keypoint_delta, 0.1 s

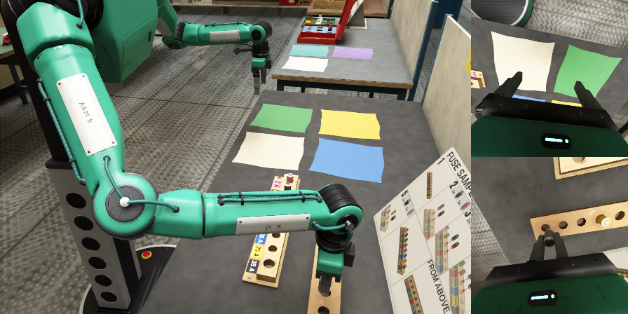R 176 647 503, 0 100 0, 27 0 96, 20. L 85 533 1357, 0 100 0, 27 0 96, 110. Base. Camera 1555, -1 54 84, 100 3 0

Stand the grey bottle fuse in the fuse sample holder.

R492495534501499504499499495 L500500500
